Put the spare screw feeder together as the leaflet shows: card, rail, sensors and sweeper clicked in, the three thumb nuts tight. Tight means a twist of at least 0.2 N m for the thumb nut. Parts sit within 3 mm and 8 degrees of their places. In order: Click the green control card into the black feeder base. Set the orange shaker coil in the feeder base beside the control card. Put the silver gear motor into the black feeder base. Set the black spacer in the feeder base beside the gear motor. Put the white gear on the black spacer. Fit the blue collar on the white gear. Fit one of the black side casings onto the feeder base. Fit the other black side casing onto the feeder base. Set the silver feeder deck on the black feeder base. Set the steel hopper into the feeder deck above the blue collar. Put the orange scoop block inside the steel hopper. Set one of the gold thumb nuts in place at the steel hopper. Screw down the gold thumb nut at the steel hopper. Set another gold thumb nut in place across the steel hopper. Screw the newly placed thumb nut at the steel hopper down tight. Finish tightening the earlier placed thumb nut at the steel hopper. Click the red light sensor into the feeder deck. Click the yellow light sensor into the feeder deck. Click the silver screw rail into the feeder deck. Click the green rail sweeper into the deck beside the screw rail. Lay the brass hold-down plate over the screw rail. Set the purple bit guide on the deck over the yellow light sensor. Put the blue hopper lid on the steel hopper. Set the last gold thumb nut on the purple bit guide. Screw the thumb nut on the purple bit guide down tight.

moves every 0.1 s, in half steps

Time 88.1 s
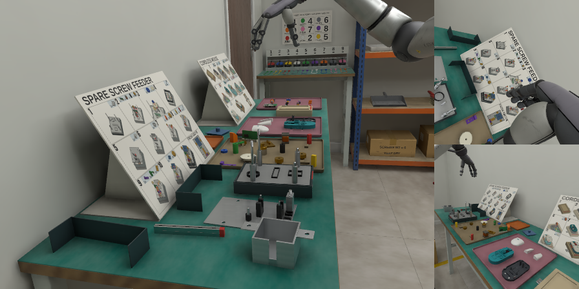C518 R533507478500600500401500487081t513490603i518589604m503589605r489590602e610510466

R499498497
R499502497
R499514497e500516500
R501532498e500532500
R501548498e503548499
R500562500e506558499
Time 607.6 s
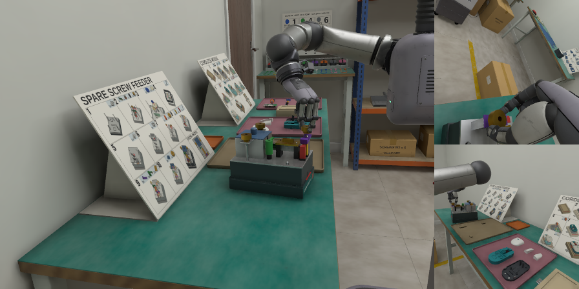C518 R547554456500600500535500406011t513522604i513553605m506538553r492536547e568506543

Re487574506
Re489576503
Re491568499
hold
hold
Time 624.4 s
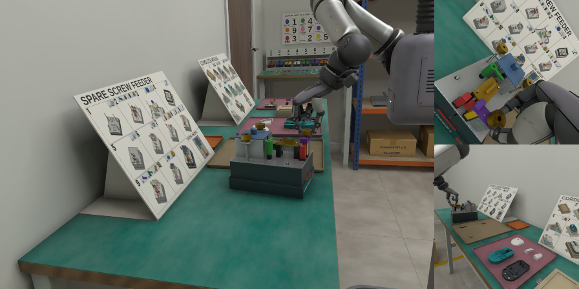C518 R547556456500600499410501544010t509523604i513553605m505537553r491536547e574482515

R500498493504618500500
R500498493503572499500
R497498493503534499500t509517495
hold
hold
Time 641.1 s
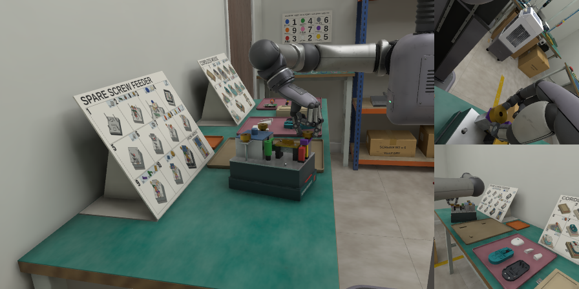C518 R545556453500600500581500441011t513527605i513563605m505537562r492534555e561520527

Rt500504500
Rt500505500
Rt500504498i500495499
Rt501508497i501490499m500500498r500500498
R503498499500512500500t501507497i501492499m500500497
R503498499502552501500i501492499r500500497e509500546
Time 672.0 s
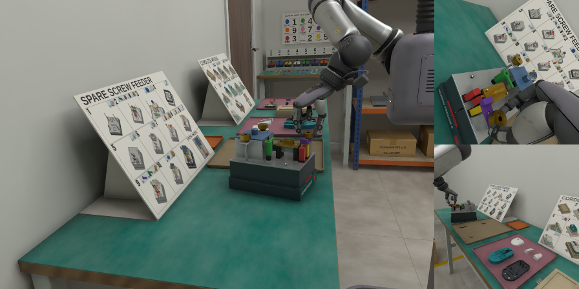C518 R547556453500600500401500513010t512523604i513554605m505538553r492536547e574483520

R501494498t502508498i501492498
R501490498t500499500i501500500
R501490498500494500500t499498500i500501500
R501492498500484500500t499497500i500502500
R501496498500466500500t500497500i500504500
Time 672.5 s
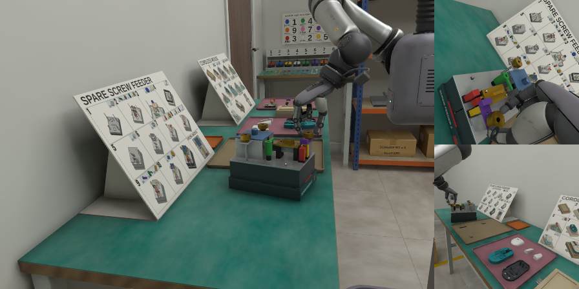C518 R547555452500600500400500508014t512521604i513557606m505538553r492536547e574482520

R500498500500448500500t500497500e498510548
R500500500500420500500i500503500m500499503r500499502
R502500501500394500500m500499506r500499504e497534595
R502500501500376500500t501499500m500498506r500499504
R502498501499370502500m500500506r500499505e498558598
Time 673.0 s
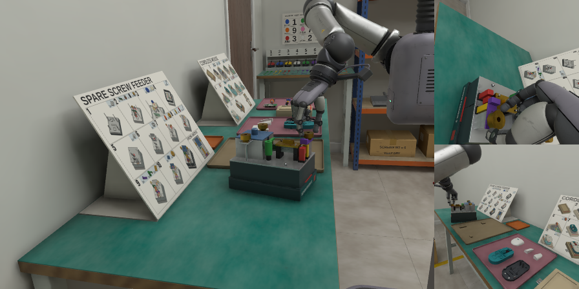C518 R547555452501600501415501447018t512518604i513560606m505536558r492535551e574487534

R500498500499372502500i500501500m500500504r500499505
R498498499496376502500m500500502e485584561
R497498498497378501500m500500502
R497498498497378501500e466612516
R498498499497386501500
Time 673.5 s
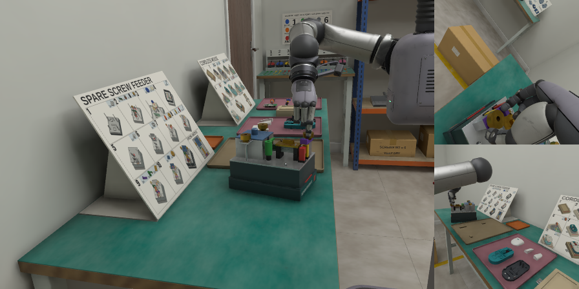C518 R547555453500600501484501401019t513518604i513561606m505536562r492534555e570503546

R501498498497400501500
R503502499497422501500
R504506498497446501500
R501508498499468502500
R501506498500484500500
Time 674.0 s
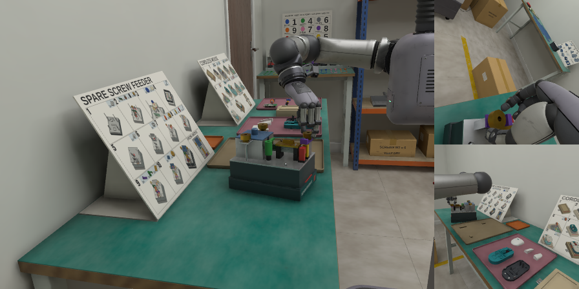C518 R547556452500600500529500404019t513518604i513561606m505536562r492534555e566515542

hold
R501500498500498500500
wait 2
Rt500504500i500495500
Ri500494499
Rt501516496i501484495m500500498r500500498
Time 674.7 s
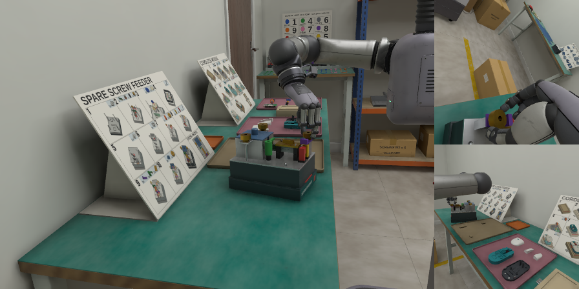C518 R547556452500600500531500405014t513520604i513558606m505536562r492534555e566515542

Rt500503499i500496499m500501500r500500501
Rt501514496i502485496m500500498r500500499
Rt502526490i504474489m500500497r500500498
Rt504532486i506468484
Rm500500497r500500498
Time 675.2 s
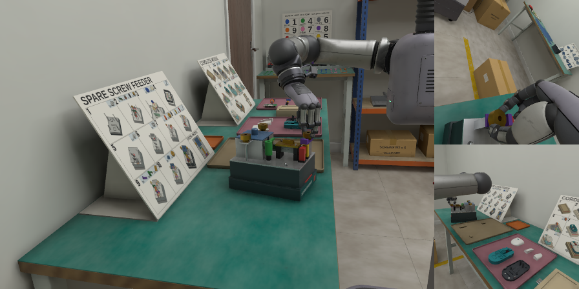C518 R547556452500600500530500405009t512524604i515554605m505537559r492534553e566515542

Rt505532485i504469484m500500497r500500498
Rr500500498
Rm500500497r500500498
hold
Rm500500498r500500498
hold
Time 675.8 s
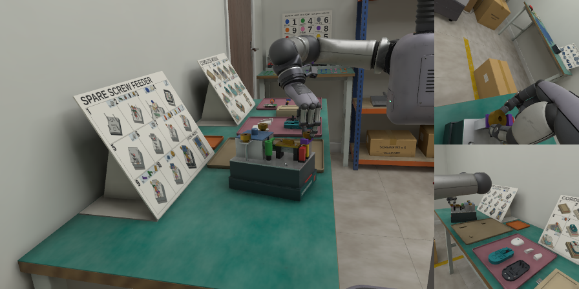C518 R547556452500600500531500405008t512524604i513554605m505537554r492534550e566515542

hold
R500500500500520500500m500501499r500501498e506496513
R500500500500538500500
R500500500500554500500
R501500498500556500500
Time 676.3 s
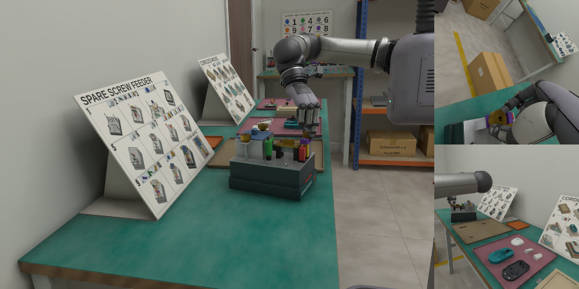C518 R547556452500600500515500401009t512525604i513554605m505538553r492535547e567513544

R501500498500542500500r500501500
R501500498500524500500
hold
hold
hold
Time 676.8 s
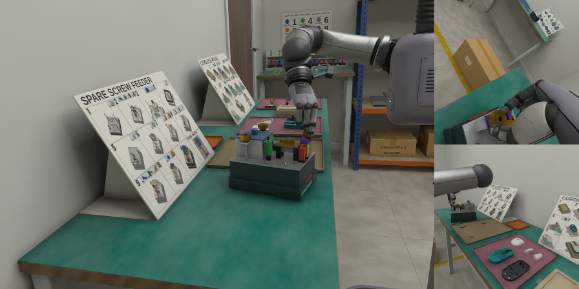C518 R547556452500600500496500400009t512524604i513554605m505538553r492536547e569508546

hold
R501500498500520500500e505488503
R501500498500538500500t507532484r500501499
R500500500500554500500
R501500498500556500500
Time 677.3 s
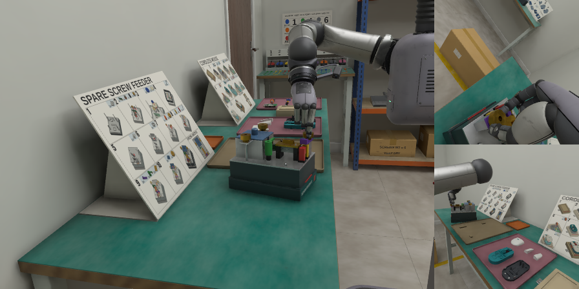C518 R547556452500600500476500403009t513525604i513554605m505538553r492536547e570504546

R501498498500542500500
hold
hold
hold
hold
hold
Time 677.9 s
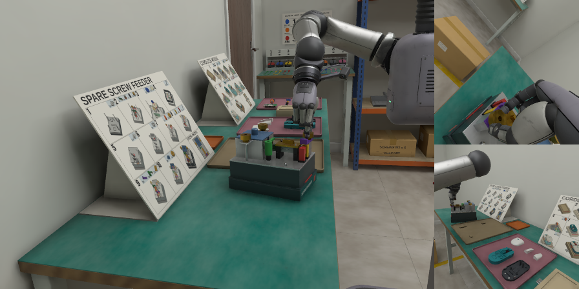C518 R547556452500600500463500407009t513525604i513554605m505538553r492537546e572498545

R501500498500520500500e503486495
R501500498500540500500
R501500498500554500500
R501498498500556500500e512458474
R501498498500542500500
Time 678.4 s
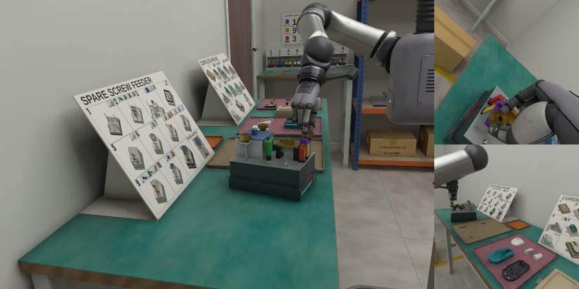C518 R547556453500600500445500417009t513525604i513554605m505538553r492537546e574492543

hold
hold
R501500498500504500500
hold
hold
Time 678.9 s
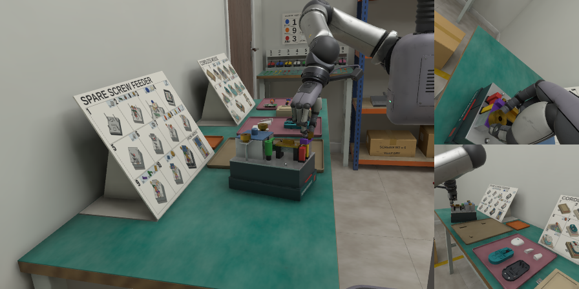C518 R547556453500600500433500426009t512525604i513554605m505538553r492537546e574490541

hold
R501500498500520500500
R501500498500540500500
R501500498502554501500
R501498498502556501500e501476461
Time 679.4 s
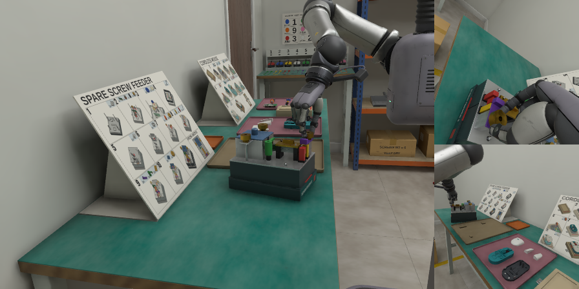C518 R547556452500600500419500441008t511525604i513554605m505538553r492537546e575487538

R501498498500542500500
hold
hold
R500500500500504500500
Rt510532485
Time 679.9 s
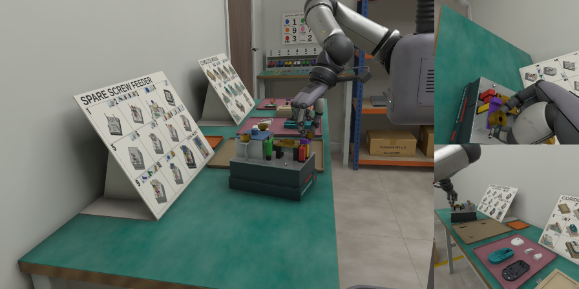C518 R547556452500600500412500453008t510525603i514554605m505538553r492537546e575486535

hold
hold
R501500498502516501500
R501500498500528500500
R501500498500526500500
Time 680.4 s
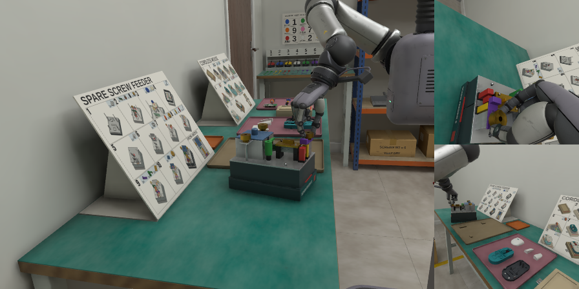C518 R547556452500600500408500461008t511525604i514554605m505538553r492537546e575485533

R501498498500516500500
hold
hold
Rt511532484
hold
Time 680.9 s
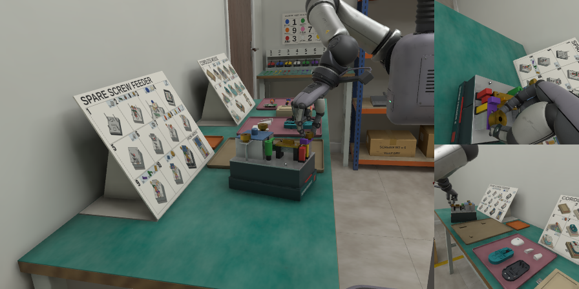C518 R547556452500600500406500465008t511525604i514554605m505538553r492537546e575484531

hold
R501500498500516500500
R501500498500528500500
R501500498500528500500
hold
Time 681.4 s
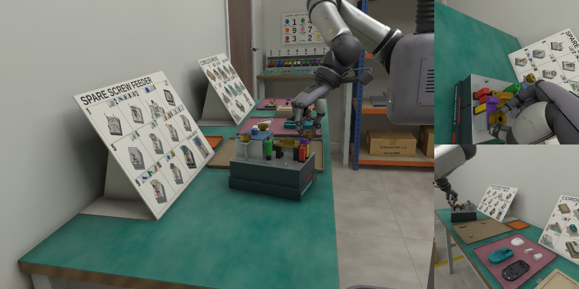C518 R547556452500600500403500476009t512525604i514553605m505538553r492537546e575483529

hold
hold
hold
R501500498500516500500
R501500498500528500500e496498476
R501500498500526500500
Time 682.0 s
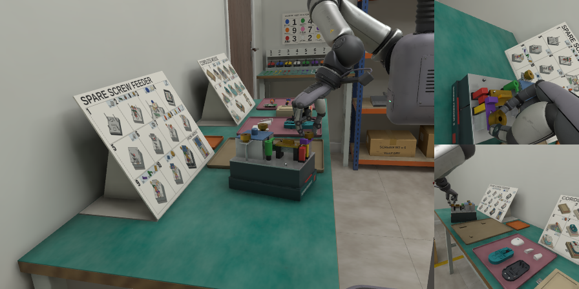C518 R547556452500600500401500483009t511525604i514553605m505538553r492537546e575482526

hold
R501500498500508500500
Rt513532484
hold
hold
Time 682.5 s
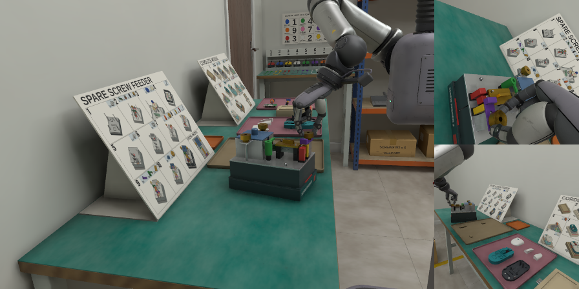C518 R547556452500600499400500490008t511525604i514553605m505538553r492537546e574482525

R501500498501512498500
R501500498501522498500
R501500498502522501500
hold
hold
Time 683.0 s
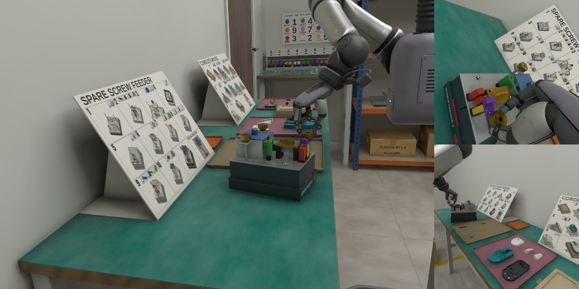C518 R547556452500600500400500499009t512525604i514553605m505538553r492537546e575482522

R500500500500504500500
hold
hold
R500500500500514500500
R501500498500524500500
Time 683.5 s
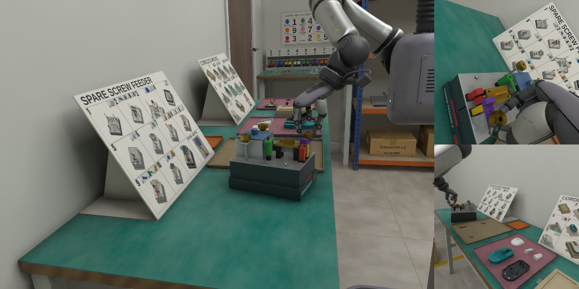C518 R547556452500600500400500504009t512524604i514553605m505538553r492537546e575481521

R501498498500522500500
Rt513533483
hold
hold
hold
R501500498500514500500
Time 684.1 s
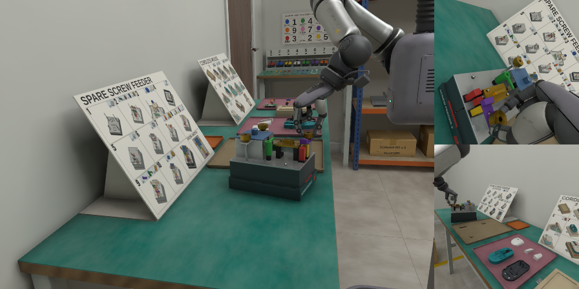C518 R547556452500600500401500511009t512525604i514553605m505538553r492537546e575481519

R500500500500524500500
R501500498500524500500
Re497504489
hold
hold
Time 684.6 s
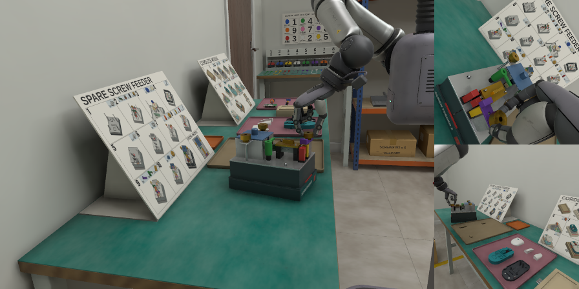C518 R547556452500600500402500521009t512524604i514553605m505538553r492537546e575481517

hold
hold
R502500501501514498500
R502500501501522498500t514533482i505470484
R502500501500522500500
hold
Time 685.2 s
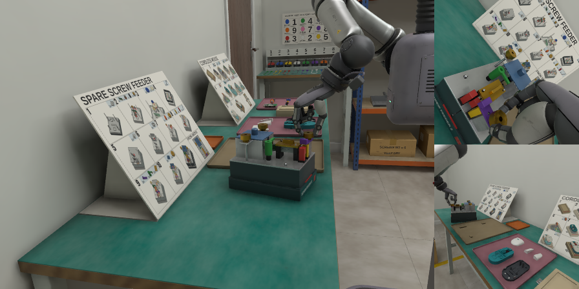C518 R547556452500600500404500530009t512525604i514554605m505538553r492537546e575481515

R502498501500508500500
hold
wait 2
Rt509518494i502483494
Rt500501500i500499500
Rt500499500i500501500
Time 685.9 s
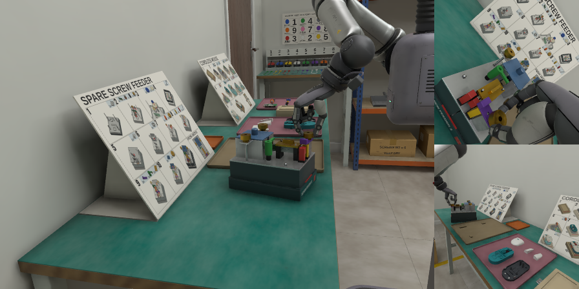C518 R547556453500600500405500531010t511524604i515554605m505538553r492537546e575481514

Rt500497500i499503500
Rt501497500i499503500
Rt501493500i499506500m500499502r500499502
R500500500t501495500i499506500m500500505r500499504
Ri499503500m500500505r500499504
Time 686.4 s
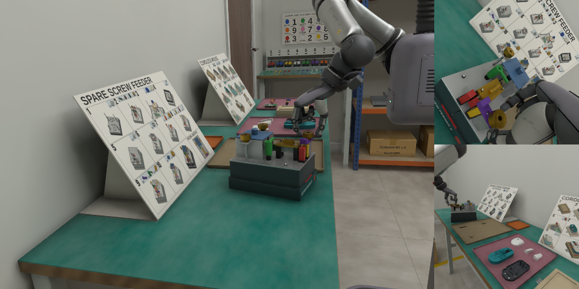C518 R547556453500600500405500532018t511519604i514560605m505537554r492536547e575481514

Ri499500500m500500505r500499505
Rm500500504r500499504
Rm500499504r500499504
Rt501500501r500499503
hold
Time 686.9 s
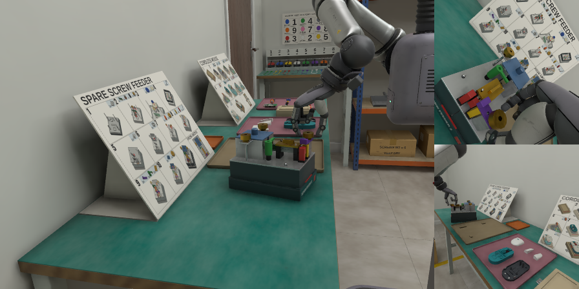C518 R547556453500600500405500532020t512516604i513561605m505536562r492534555e575481514

hold
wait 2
R503488499
R503478499
R507464500
R511454502e512486515
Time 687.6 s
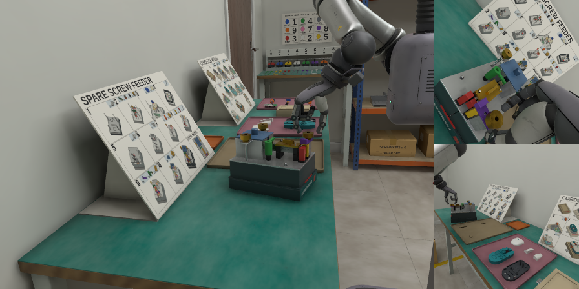C518 R548554453500600500405500532020t513517605i513561605m505536562r492534555e576480515

R524444503e517480518
R536438503e521476520
R546440505e524472518
R551450506e524474515
R546462505e521480511
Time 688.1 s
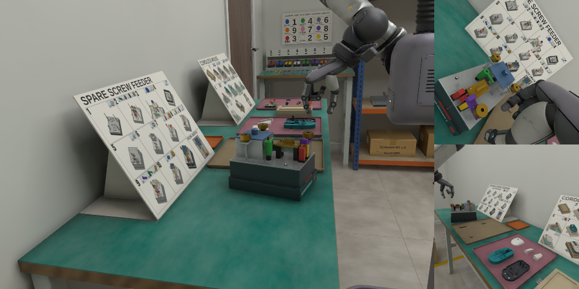C518 R554542453500600500405500532020t513517605i513561605m505536562r492534555e580475518

R539472506e516484508
R527484503
hold
hold
hold
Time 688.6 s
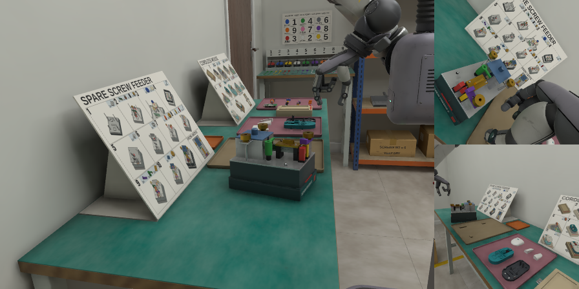C518 R560539454500600500405500532020t513517605i513561605m505536562r492534555e582473519

hold
hold
hold
hold
hold
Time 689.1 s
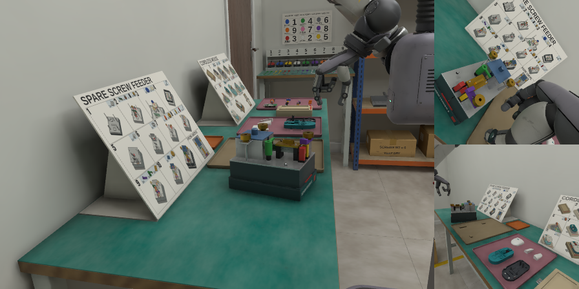C518 R560539454500600500405500532020t513517605i513561605m505536562r492534555e582473519

hold
hold
hold
hold
hold
